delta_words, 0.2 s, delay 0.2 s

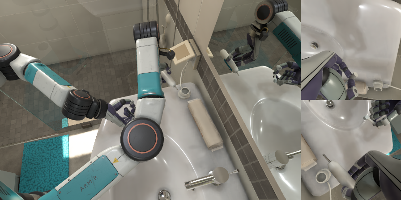R 53 607 440, 60 73 31, -54 67 -51, 24, tips 15 27 122, 21 66 123, 4 66 123, -13 62 119, -28 63 108. L -58 623 314, 82 19 53, -12 -85 50, 0, tips 17 -38 104, 19 -56 103, 7 -33 70, -8 -29 64, -17 -31 57. Camera 1633, -1 88 48, 100 1 0

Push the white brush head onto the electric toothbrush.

R left 34 away 20 tipaway 0 close 15t500512497i500493498m500496499r500498499l500500500 L right 66 up 25 away 11 tipaway 14 cw 5 tipright 7t501494497i501505497m500500500r500500498l501500501
